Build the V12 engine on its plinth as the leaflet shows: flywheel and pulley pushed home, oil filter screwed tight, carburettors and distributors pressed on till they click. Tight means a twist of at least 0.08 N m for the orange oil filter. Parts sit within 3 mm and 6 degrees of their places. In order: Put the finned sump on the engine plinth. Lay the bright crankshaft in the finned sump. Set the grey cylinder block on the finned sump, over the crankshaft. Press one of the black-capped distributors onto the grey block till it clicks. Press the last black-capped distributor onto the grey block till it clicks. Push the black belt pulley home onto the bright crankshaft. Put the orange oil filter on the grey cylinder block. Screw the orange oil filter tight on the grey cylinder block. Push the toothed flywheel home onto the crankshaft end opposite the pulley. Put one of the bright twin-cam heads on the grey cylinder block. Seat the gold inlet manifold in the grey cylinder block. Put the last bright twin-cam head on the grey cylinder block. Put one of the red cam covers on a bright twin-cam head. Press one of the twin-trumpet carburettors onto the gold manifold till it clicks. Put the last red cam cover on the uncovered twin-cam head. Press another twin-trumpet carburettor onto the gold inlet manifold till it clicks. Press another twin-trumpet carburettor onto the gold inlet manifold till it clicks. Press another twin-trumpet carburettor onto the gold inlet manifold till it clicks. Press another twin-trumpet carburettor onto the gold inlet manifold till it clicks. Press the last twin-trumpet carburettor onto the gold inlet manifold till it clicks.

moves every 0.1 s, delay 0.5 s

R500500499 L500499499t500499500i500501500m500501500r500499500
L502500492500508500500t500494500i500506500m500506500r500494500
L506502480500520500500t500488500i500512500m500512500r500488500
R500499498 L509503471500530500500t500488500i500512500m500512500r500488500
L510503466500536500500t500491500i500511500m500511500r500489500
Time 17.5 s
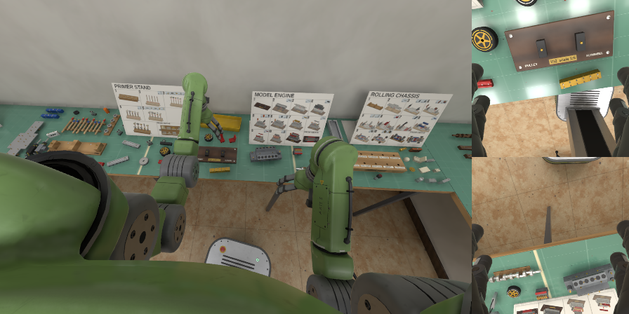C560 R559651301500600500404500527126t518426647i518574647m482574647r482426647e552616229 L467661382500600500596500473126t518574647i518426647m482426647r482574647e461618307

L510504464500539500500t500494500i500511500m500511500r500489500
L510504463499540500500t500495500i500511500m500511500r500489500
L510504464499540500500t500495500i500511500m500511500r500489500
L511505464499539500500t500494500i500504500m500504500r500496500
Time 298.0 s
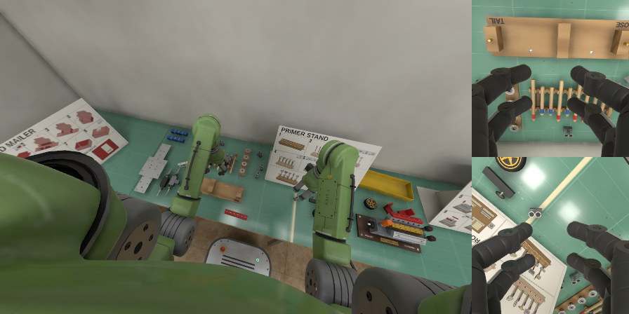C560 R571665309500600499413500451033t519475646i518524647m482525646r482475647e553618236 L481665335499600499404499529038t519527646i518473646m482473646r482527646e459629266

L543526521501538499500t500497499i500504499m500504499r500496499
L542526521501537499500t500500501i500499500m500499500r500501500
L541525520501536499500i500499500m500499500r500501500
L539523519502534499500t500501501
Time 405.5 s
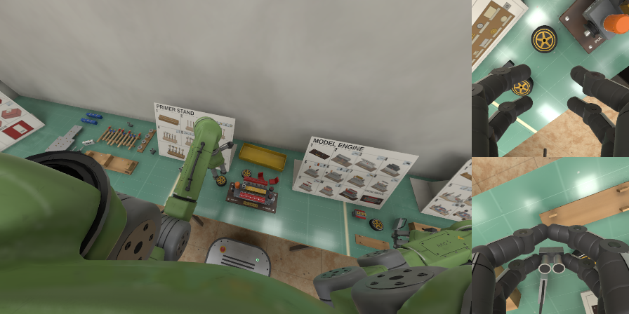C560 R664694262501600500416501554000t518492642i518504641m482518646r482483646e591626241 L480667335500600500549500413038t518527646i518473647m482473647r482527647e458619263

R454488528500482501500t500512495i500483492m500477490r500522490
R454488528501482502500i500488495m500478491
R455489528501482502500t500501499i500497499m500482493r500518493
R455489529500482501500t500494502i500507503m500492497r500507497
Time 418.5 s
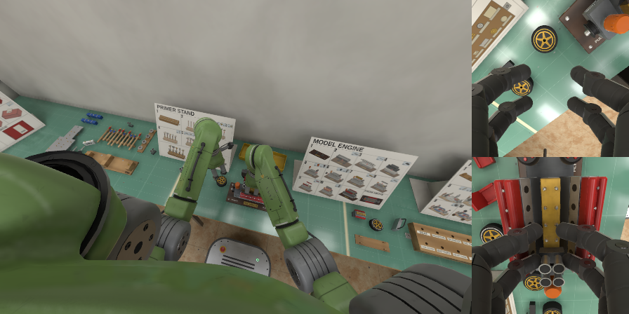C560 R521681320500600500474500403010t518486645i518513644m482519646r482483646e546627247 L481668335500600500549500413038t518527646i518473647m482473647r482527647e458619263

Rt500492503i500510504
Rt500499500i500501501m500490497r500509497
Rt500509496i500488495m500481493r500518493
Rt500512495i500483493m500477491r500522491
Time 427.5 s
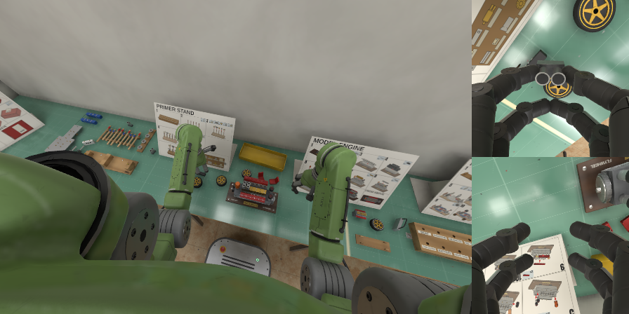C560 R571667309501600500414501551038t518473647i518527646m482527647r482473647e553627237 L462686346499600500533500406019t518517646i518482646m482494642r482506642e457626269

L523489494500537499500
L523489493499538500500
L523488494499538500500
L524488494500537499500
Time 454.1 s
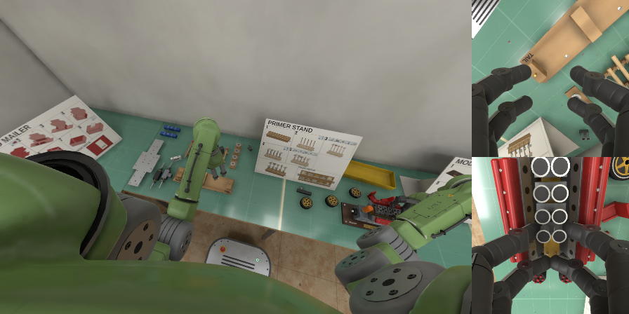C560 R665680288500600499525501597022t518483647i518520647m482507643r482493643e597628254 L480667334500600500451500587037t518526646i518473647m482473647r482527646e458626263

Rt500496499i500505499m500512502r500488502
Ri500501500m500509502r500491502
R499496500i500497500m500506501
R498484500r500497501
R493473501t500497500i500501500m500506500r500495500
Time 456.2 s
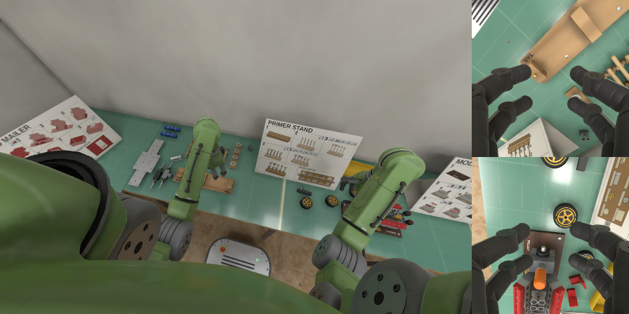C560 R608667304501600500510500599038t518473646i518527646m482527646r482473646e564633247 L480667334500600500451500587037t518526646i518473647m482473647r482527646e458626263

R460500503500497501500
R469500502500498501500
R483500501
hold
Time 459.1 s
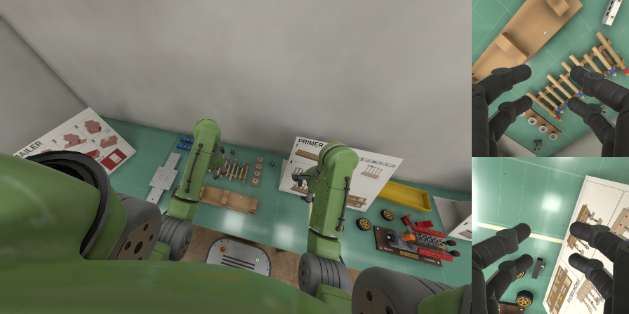C560 R574667308501600499501501600038t518473646i518527646m482527646r482473646e555632238 L482667333501600499451501587037t518526646i518473647m482473647r482527646e460625262

hold
hold
hold
hold
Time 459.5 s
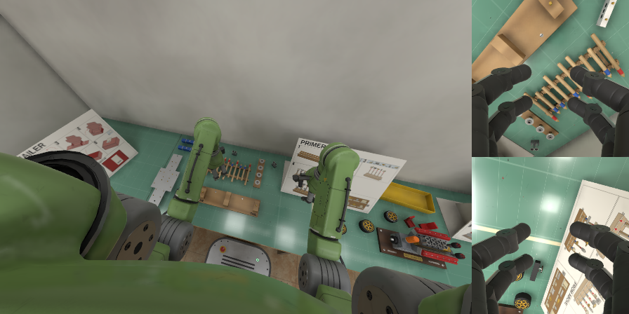C559 R573667309500600500501500600038t518473646i518527646m482527646r482473646e554632240 L481667334500600500451500587037t518526646i518473647m482473647r482527646e458626264

hold
L506508512501494498500
L511518527502488496500
L513524536504484495500
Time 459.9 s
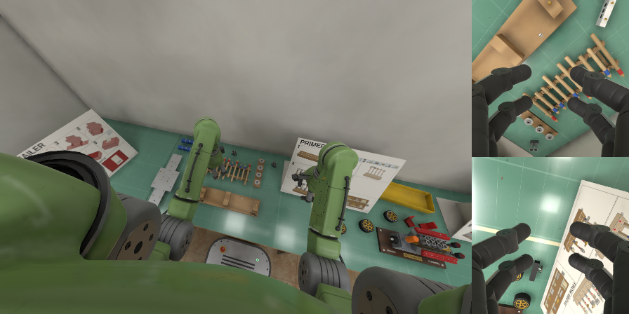C560 R573667309501600499501501600038t518473646i518527646m482527646r482473646e555632239 L481667334500600500451500587037t518526646i518473647m482473647r482527646e459626263

L515526539505482495500
L516526541506481495500
L517526540506481495500
L517526539507481496500
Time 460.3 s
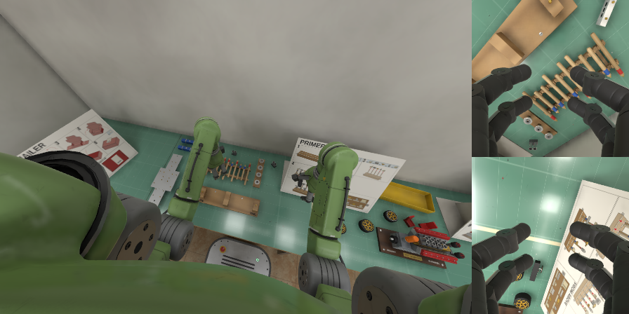C559 R572667309500600500501500600038t518473646i518527646m482527646r482473646e554632240 L482670339502600501446501584037t518526646i518473647m482473647r482527646e460628269

L517526539507481496500
L516525539508482496500
L515524537508483497500
L513520530506485498500
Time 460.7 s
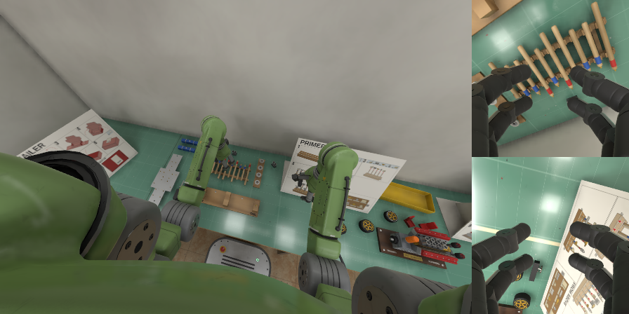C560 R572667309501600499501501600038t518473646i518527646m482527646r482473646e554632239 L489681355508599507426501567037t518526646i518473647m482473647r482527646e463631278

L510514521505489498500
L505507511504494499500
hold
hold
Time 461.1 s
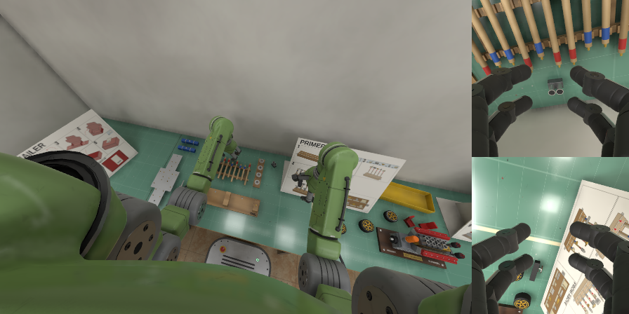C560 R572667309501600500501500600038t518473646i518527646m482527646r482473646e554632239 L496691370510598516412501548037t518526646i518473647m482473647r482527646e466632287

hold
L502506508
L505513517
L505514516
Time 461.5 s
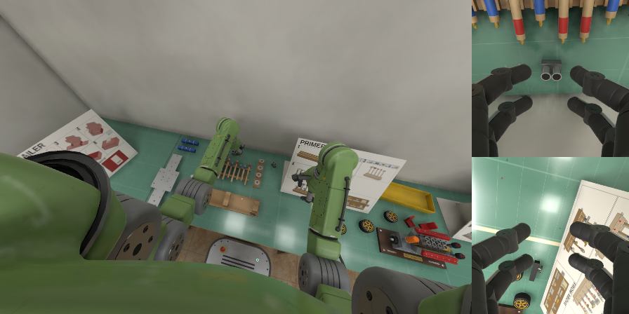C560 R572667309500600499501501600038t518473646i518527646m482527646r482473646e554632239 L500698380508597524406500533037t518526646i518473647m482473647r482527646e469632292

L503514509
L501514503
L500512501
L499507499
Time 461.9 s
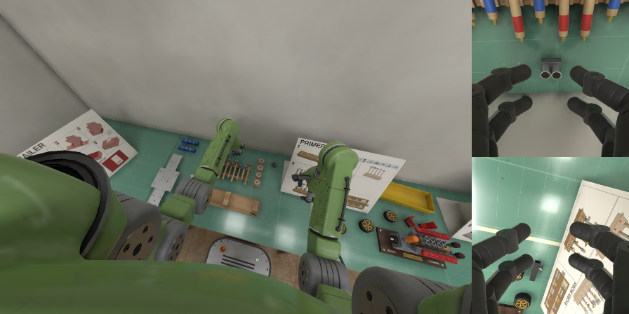C560 R572667309501600500501500600038t518473646i518527646m482527646r482473646e554632240 L500699382508597524406500533037t518526646i518473647m482473647r482527646e470632294

hold
L500500499
hold
Lt500498500i500503500m500503500r500498500
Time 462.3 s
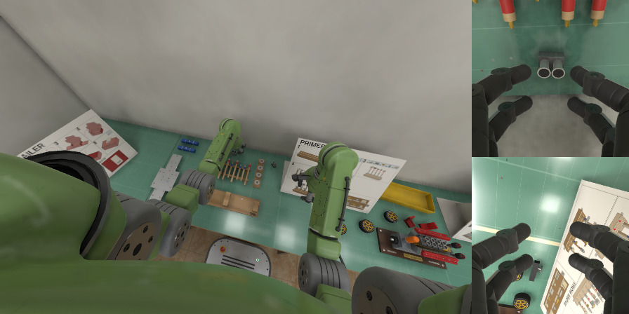C560 R572667308500600499501501600038t518473646i518527646m482527646r482473646e554632239 L502706386508597524406500533037t518526646i518473647m482473647r482527646e471630299

Lt500492500i500508500m500509500r500492500
Lt500489500i500512500m500512500r500489500
Lt500489500i500511500m500511500r500488500
Lt500498500i500504499m500504499r500496499
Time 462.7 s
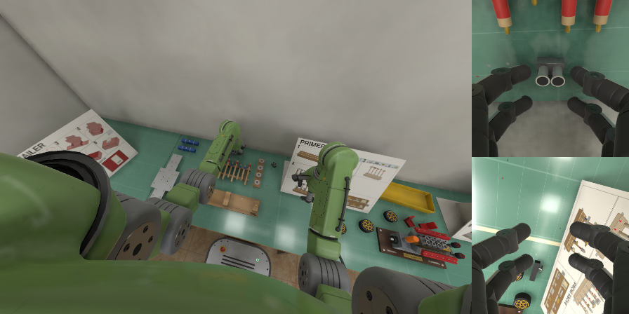C560 R572667309500600500501500600038t518473646i518527646m482527646r482473646e554632239 L502708387508597525406500533037t518526646i518473647m482473647r482527646e472630300

Lt500494497i500512495m500510496r500491496
Lt500488494i500521491m500516492r500485493
Lt500484493i500522490m500518491r500482492
R498501501 L499497499t500483493i500523490m500514493r500486494
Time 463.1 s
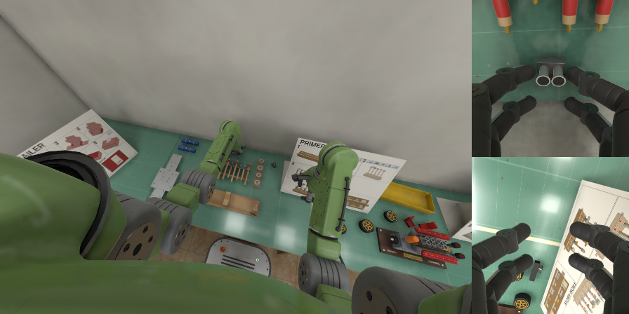C560 R572667309500600499501501600038t518473646i518527646m482527646r482473646e554632239 L502708387508597525406500533025t518520646i518479647m482480647r482521646e472630300

R490507510500496498500 L499485499
R481514521500492496500e499506515 L498473496500502500500m500510496
R474519529501489495500e497505520 L494470486498508500500
R470521533501488495500e495508522 L489472474496514501500
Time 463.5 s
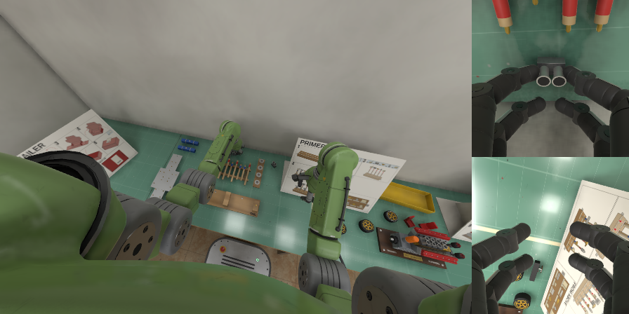C560 R572667309500600499501501600038t518473646i518527646m482527646r482473646e554632239 L502708387508597525406500533019t518518646i518483646m482494642r482508642e472630300

R469522535502488495500e493508525 L486474466495518502500
R469522535503488495500 L485475462495521503500
R469523535503487495500 L484475460494522504500
R472523536503487495500 L484476460494521504500
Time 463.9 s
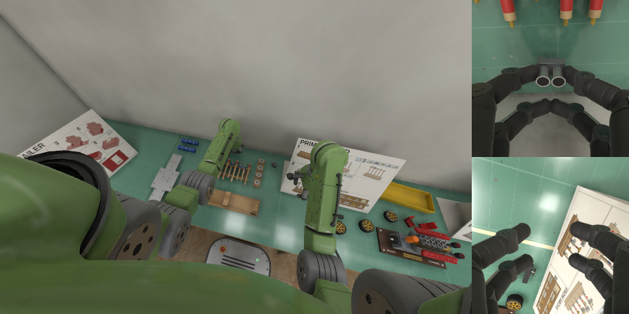C560 R567672315504600499493501600038t518473646i518527646m482527646r482473646e553635245 L501701386509597524406500535019t518517646i518483646m482495642r482506642e470630297

R481523539503487495500 L484476460495521504500
R490523542504486495500 L485476460495522504500
R502521541504486496500 L485476460495522505500
R512519538504488496500 L485476460495522506500
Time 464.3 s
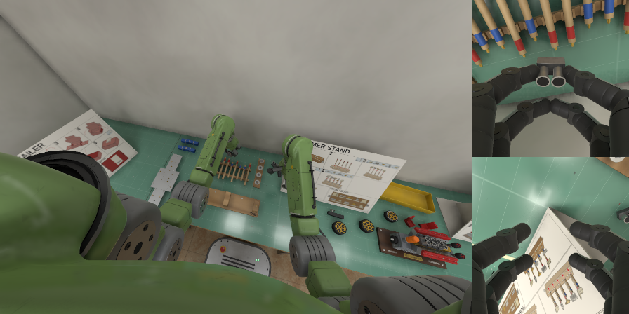C560 R555681331512599501476502597038t518473646i518527646m482527646r482473646e550637256 L496689371511598516419500559019t518517646i518483646m482495642r482506642e465631286

R515514531504490497500 L485477462496521506500
R512510523504492498500 L487479464496519505500
R508504512 L489483470497515504500
L492487477498511503500
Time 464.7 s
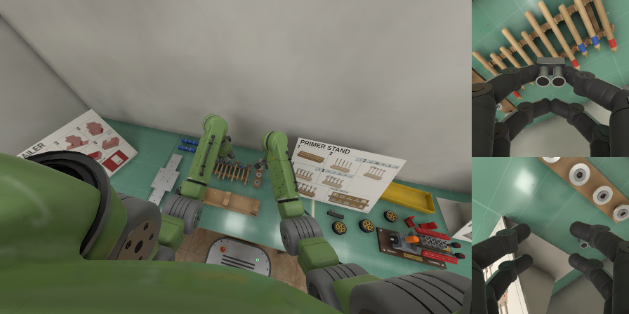C560 R548691346519598506459502591038t518473646i518527646m482527646r482473646e547636266 L489680356509599508438499579019t518517646i518483646m482495642r482506642e463631278

L496493487498507502500
hold
L500500499
hold
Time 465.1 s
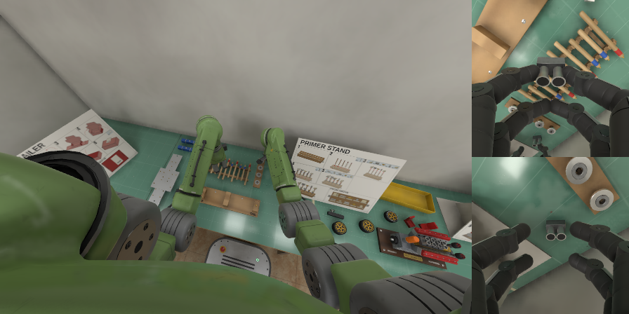C560 R553698361523597513446501584038t518473646i518527646m482527646r482473646e547632276 L482669339502600502467499595019t518517646i518483646m482495642r482506642e459627265

R500500499
hold
hold
L500499497
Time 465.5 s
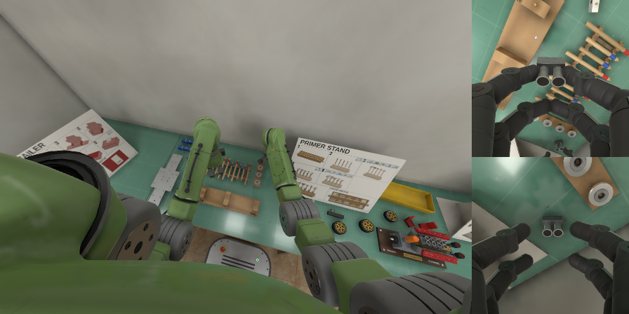C560 R554698362522596514445500584038t518473646i518527646m482527646r482473646e548633276 L481667335500600500475500597019t518517646i518483646m482495642r482506642e459626264

hold
hold
hold
R508506505500501500500
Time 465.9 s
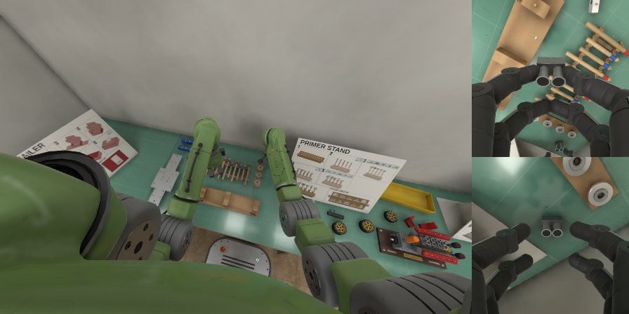C560 R554698361522596514445500584038t518473646i518527646m482527646r482473646e547633275 L480667334500600500475500597019t518517646i518483646m482495642r482506642e459626263

R514512510500502500500
R513513509
R508513505500501500500
R504514502
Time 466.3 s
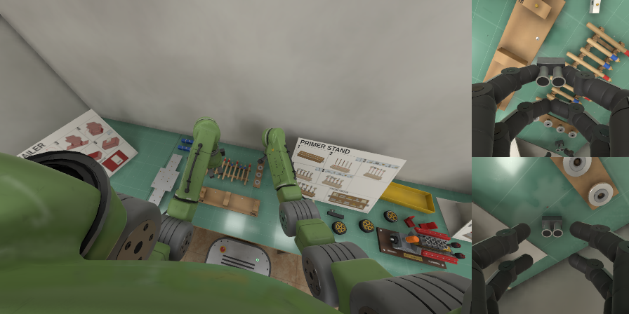C560 R554698361522596514445500584038t518473646i518527646m482527646r482473646e547633276 L480667334500600500475500597019t518517646i518483646m482495642r482506642e459626263

R502513500
R501508499
hold
hold
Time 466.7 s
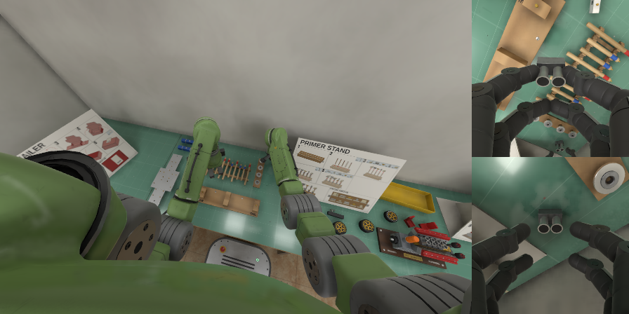C560 R559704365523597513447501585038t518473646i518527646m482527646r482473646e549630280 L480667334500600500475500597019t518517646i518483646m482495642r482506642e459626263

hold
Rt500505500i500495500m500496500r500505500
Rt500511500i500489500m500490500r500510500
Rt500511500i500488500m500489500r500511500
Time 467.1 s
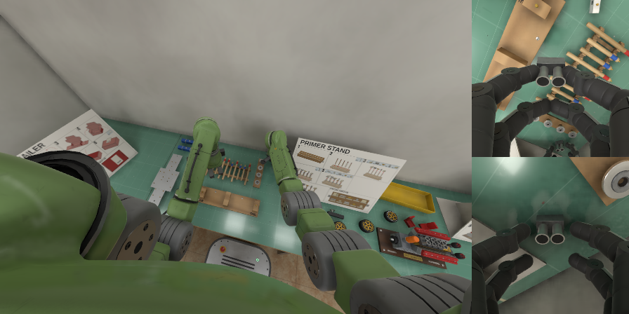C560 R559708365523596513448501585038t518473646i518527646m482527646r482473646e549630282 L480667334500600500475500597019t518517646i518483646m482495642r482506642e459626263

Rt500507500i500490500m500489500r500511500
Rt500499500i500501500m500496501r500504501
Ri500501499m500496500r500504500
Rt500507498i500490497m500495498r500506498
Rt500514495i500480493m500486493r500514493
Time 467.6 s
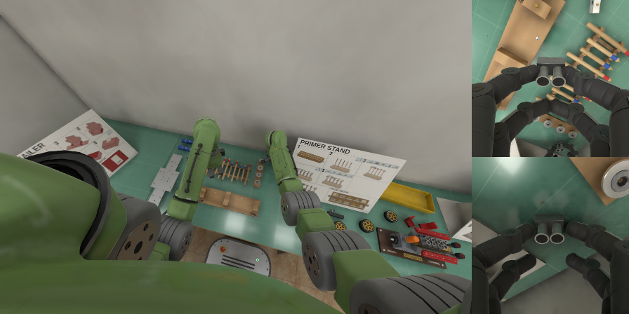C560 R559708365523596513447501585022t518482647i518520647m482520646r482480646e549630282 L480667334500600500475500597019t518517646i518483646m482495642r482506642e459626263

Rt500519493i500474489m500480490r500520490
Rm500484492r500515492
R500491498i500475489m500488495
R499476497m500489495r500511495
R495466491500505501500
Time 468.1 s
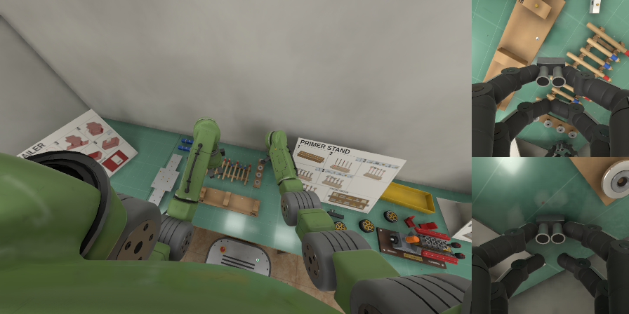C560 R559708365523596513447501585022t518481647i518520647m482514646r482487646e549630282 L480667334500600500475500597019t518517646i518483646m482495642r482506642e459626263

R488462481499513503500
R484462472498519504500
R482463467497522505500
R487466463497524505500
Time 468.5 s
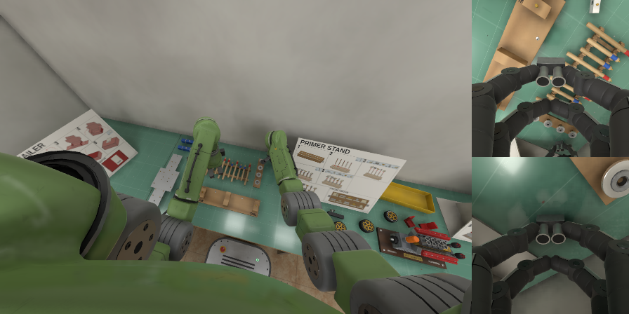C560 R559705365523596513447501585019t518483647i518518647m482506642r482494642e549631280 L480667334500600500475500597019t518517646i518483646m482495642r482506642e459626263

R497468458497525506500
R509474455498525506500
R520480455498524506500
R526484454498524506500
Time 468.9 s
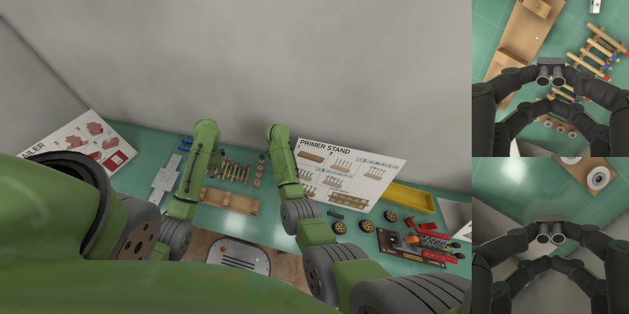C560 R554689357520598508465499594019t518483647i518518647m482506642r482494642e548632273 L480667334500600500475500597019t518517646i518483646m482495642r482506642e459626263

R528486454499524505500
R528487456500523505500
R527487458500521505500
R524488462500519504500
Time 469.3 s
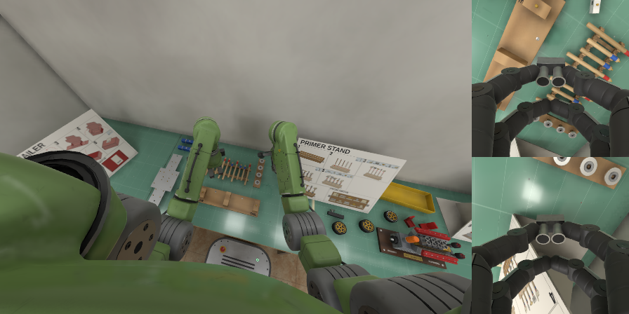C560 R554677339513599501500499600018t518484647i518518647m482506642r482494642e551634262 L480667334500600500475500597019t518517646i518483646m482495642r482506642e459626263

R519491469500516503500
R512494480499510501500
R506498491499504500500
L500500500
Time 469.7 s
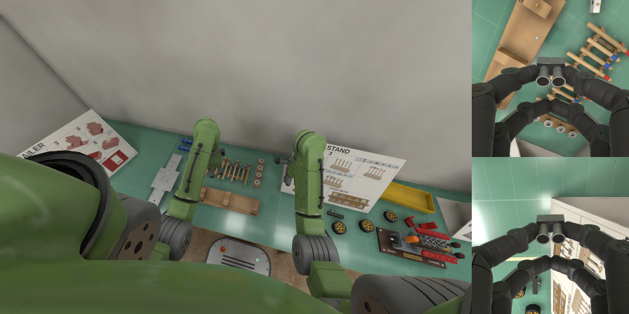C560 R563671322505600499530499595018t518484647i518518647m482506642r482494642e553635250 L480667334500600500475500597019t518517646i518483646m482495642r482506642e458626263

R500500499
hold
B498497500
B492488500
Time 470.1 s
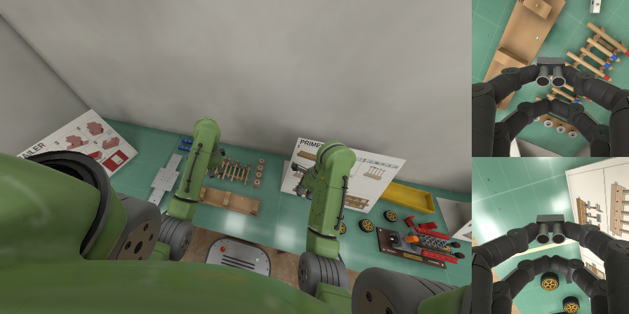C559 R571667310500600500550500587018t518484647i518518647m482506642r482494642e554632240 L480667334500600500475500597019t518517646i518483646m482495642r482506642e459626264

B483475500
B475464500
B470457501
B468453501
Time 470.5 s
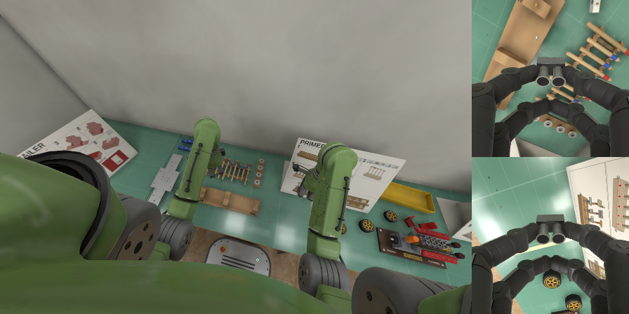C560 R572667309500600499551500586018t518484647i518518647m482506642r482494642e554632239 L480667334500600500475500597019t518517646i518483646m482495642r482506642e459626263

B470455500
B474462500
B481472500
B490485500
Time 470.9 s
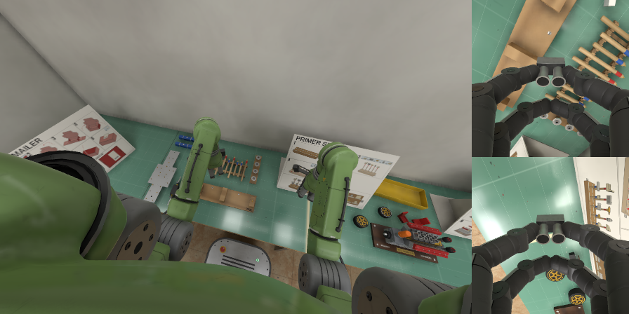C560 R573667307501600499551501586018t518484647i518518647m482506642r482494642e556632236 L482667333501600499475501597019t518517646i518483646m482495642r482506642e461625260

B497494500
B500494500
B501488500
B501481500
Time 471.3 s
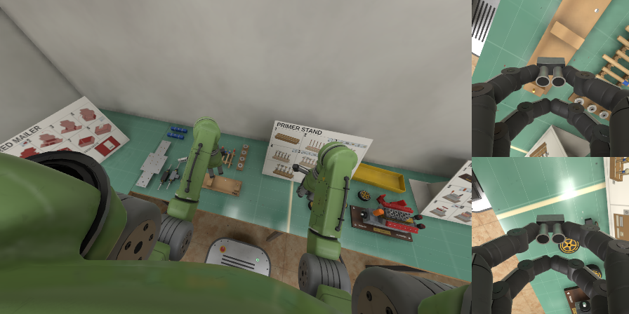C559 R571667310500600500551500586018t518484647i518518647m482506642r482494642e552632242 L479666336500600500475500597019t518517646i518483646m482495642r482506642e456626266

B500474500
B499466500
B499460501
B500456501
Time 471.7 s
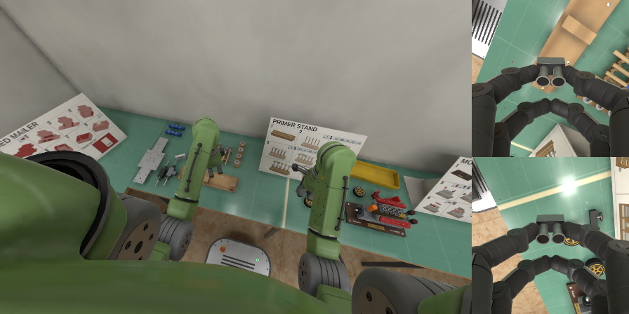C560 R572667309501600499551500586018t518484647i518518647m482506642r482494642e555632239 L480667335501600500475500597019t518517646i518483646m482495642r482506642e459626264

B500452500
B500448500
B500444501
B501440501
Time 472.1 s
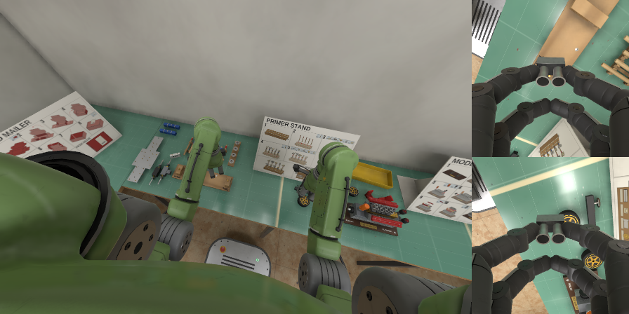C560 R572667309500600499551500586018t518484647i518518647m482506642r482494642e557632238 L481667334500600500475500597019t518517646i518483646m482495642r482506642e461626263

B500437500
B500436500
B500436501
B500436501
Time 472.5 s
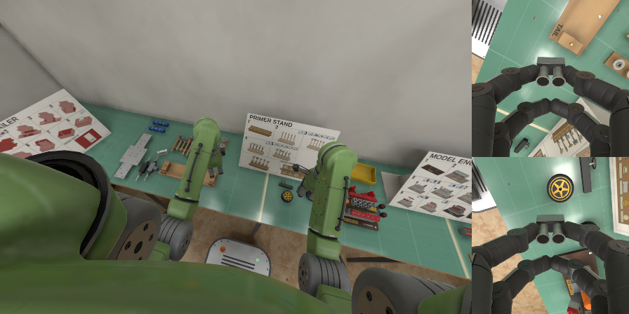C560 R572667309501600499551500586018t518484647i518518647m482506642r482494642e555632239 L481667334500600500475500597019t518517646i518483646m482495642r482506642e459626263

B500436500
B500438500
B500440501
B500442501
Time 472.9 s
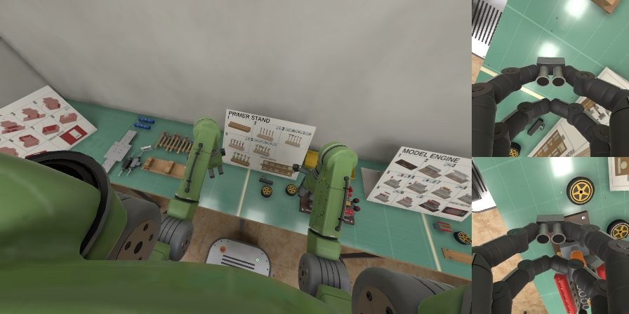C560 R572667309500600499551500586018t518484647i518518647m482506642r482494642e554632239 L480667334500600500475500597019t518517646i518483646m482495642r482506642e459626264

B500445500
B500450500
B500455500
B500460500
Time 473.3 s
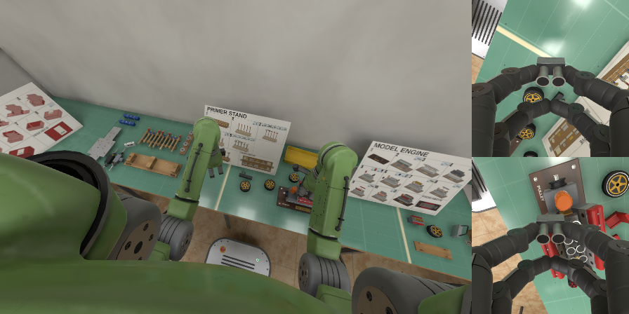C560 R572667309500600499551501586018t518484647i518518647m482506642r482494642e557632239 L480667334500600500475500597019t518517646i518483646m482495642r482506642e461626263

B500465500
B500472501
B500478501
B500485500
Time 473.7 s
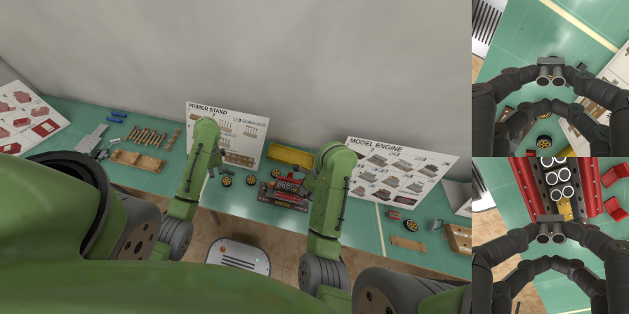C559 R571667309500600499551501586018t518484647i518518647m482506642r482494642e555632239 L480667335500600500475500597019t518517646i518483646m482495642r482506642e460626263

B500491500
hold
hold
hold
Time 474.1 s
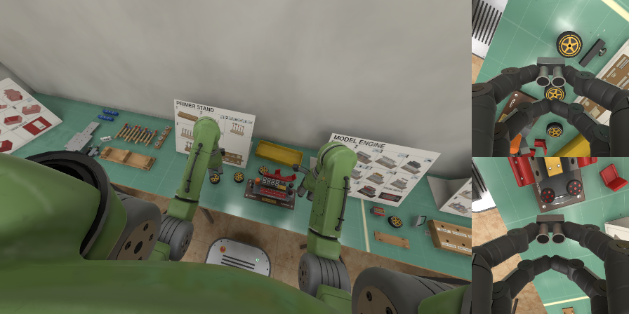C560 R571667309500600499551501586018t518484647i518518647m482506642r482494642e554632239 L480667335500600500475500597019t518517646i518483646m482495642r482506642e458626264

hold
hold
hold
R500500499500490500500 L512498497500503499500
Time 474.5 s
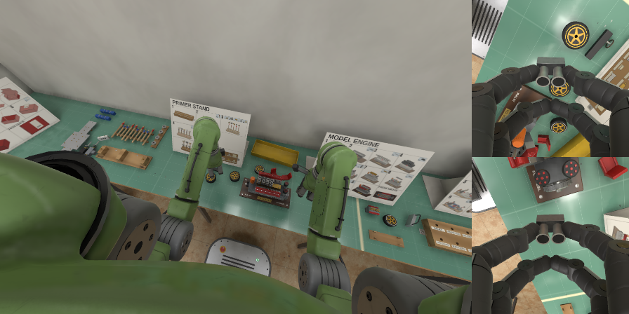C560 R571667309500600499551501586018t518484647i518518647m482506642r482494642e553632240 L480667335500600500475500597019t518517646i518483646m482495642r482506642e458626264

R499499499500479500500 L522497496501506497500
R499499499500471500500 L525497496501507496500
R499500498500468500500 L525498495501507496500
R499500499500468500500 L526497495501507496500
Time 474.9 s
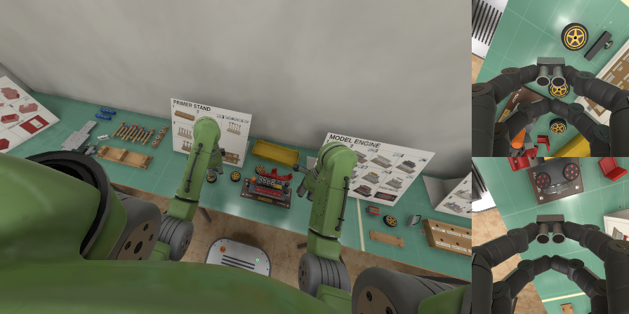C560 R572667309500600499551500586018t518484647i518518647m482506642r482494642e554632239 L481667334500600500475500597019t518517646i518483646m482495642r482506642e459626264

R499500499500471500500 L526497495500507496500
R499499499500476500500 L526497496500506496500
R500499499500482500500 L526497496500506496500
R500499499500490500500 L526497495500507496500
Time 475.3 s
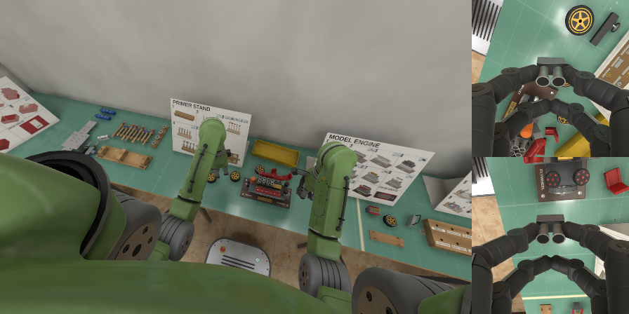C560 R572667309501600499520501598018t518484647i518518647m482506642r482494642e554630239 L489666333504600501483500599019t518517646i518483646m482495642r482506642e459626264

L526497495500507496500
L526497495500507496500
R499500499 L525497496500507496500
L525497496500507496500
